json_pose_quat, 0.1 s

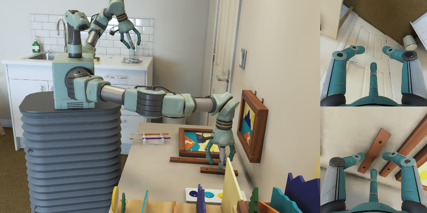R 556 -482 38, 0 0 -100, 35 94 0, 48, tips 0 -32 147, 28 16 147, -28 16 147. L 333 280 392, 40 8 -91, -70 67 -24, 47, tips 0 32 147, 27 -16 146, -27 -16 146. Base. Camera 79 -1412 593, 23 92 -31, 97 -23 4
{"right": {"position": [0.556, -0.482, 0.038], "rotation": [0.001, -0.177, -0.984, 0.000], "gripper": 0.048, "thumb": [0.000, -0.032, 0.147], "index": [0.028, 0.016, 0.147], "middle": [-0.028, 0.016, 0.147]}, "left": {"position": [0.333, 0.280, 0.392], "rotation": [0.202, -0.405, 0.891, -0.045], "gripper": 0.047, "thumb": [0.000, 0.032, 0.147], "index": [0.027, -0.016, 0.146], "middle": [-0.027, -0.016, 0.146]}, "base": [0.000, 0.000, 0.000]}

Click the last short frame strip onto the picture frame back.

{"right": {"position": [0.557, -0.482, 0.018], "rotation": [0.000, -0.178, -0.984, 0.001], "gripper": 0.049, "thumb": [0.000, -0.033, 0.147]}, "left": {"position": [0.333, 0.279, 0.392], "index": [0.027, -0.016, 0.147], "middle": [-0.027, -0.016, 0.147]}}
